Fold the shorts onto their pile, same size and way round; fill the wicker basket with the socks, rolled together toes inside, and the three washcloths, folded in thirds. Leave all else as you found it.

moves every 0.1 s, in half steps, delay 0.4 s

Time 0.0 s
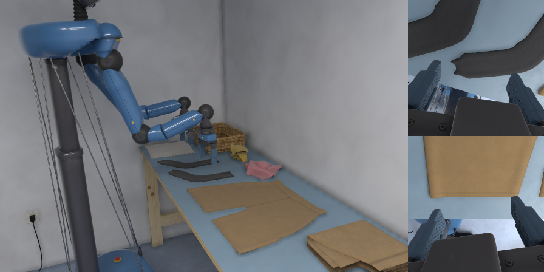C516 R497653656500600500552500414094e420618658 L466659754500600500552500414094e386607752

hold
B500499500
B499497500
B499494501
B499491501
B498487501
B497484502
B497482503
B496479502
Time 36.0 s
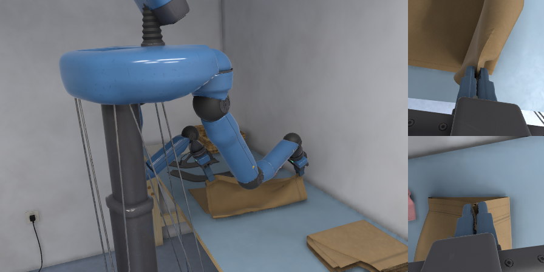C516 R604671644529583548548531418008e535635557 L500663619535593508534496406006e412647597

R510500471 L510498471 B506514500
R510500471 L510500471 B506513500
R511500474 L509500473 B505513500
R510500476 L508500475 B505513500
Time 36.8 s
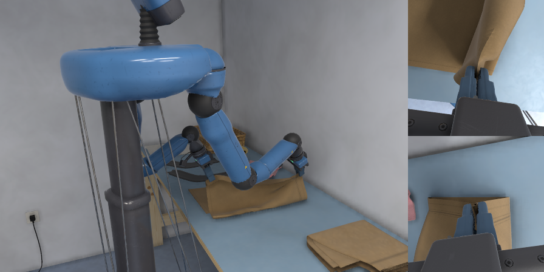C516 R604671644529583548548531418008e530638563 L500663619535593508534496406006e410648615

R507498481 L507500481 B504509500
R507498483 L506500482 B503508500
R506498485 L506498482 B503508500
R504500486 L504498486 B503507500
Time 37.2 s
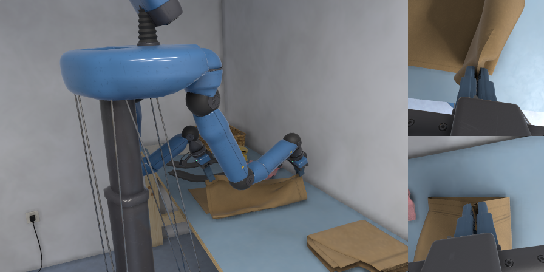C516 R604671644529583548548531418008e527639566 L500663619535593508534495406006e411648621

R503500488 L504500489 B503506500
R503500490 L503500490 B502505500
R505500491 L503498490 B501504500
R502498492 L502498492 B501503500
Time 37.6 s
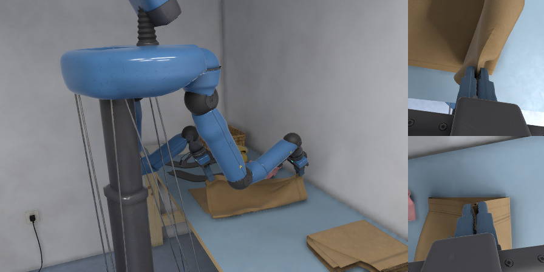C516 R604671644529583548548531418008e526640568 L500663619535593508534495406006e411648625

R501498494 B501502500
L500500496
hold
hold
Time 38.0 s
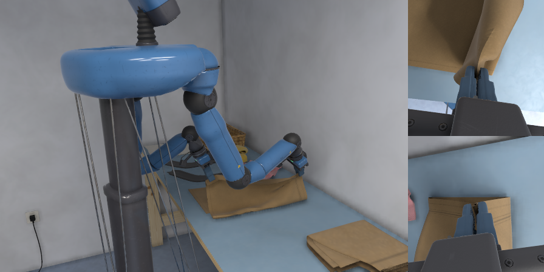C516 R604671644529583547548530418008e525640569 L500663620535593508534495406006e412649628

hold
hold
hold
hold
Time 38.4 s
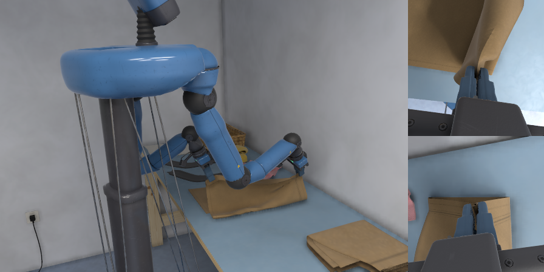C516 R604671644529583547548530418008e525640570 L500663619535593508534495406006e412649628

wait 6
R500500496 L500500496 B500501500
R503500490 L503500490 B502504500
R505498484 L505498484 B503508500
R507498481 L506498482 B504510500
R507500481 L508500482 B505511500
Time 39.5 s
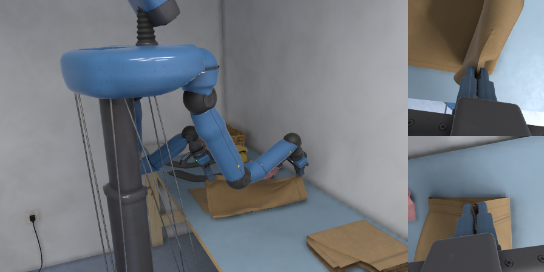C516 R604671644529583548548531418008e525640570 L500663619535593508534495406006e412649628

R507500481 L507500481 B505511500
R508500482 L507500481 B504510500
R506498485 L505500484 B502507500
R503498490 L502498489 B501503500
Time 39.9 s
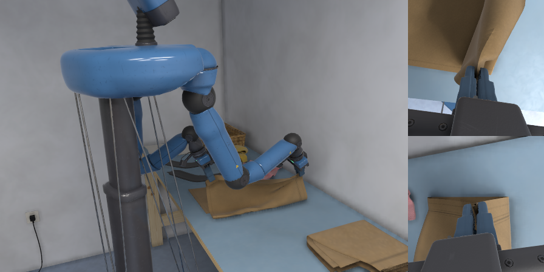C516 R604671643529583548548531418008e524640571 L500663619535593508534495406006e413649631

hold
hold
hold
hold
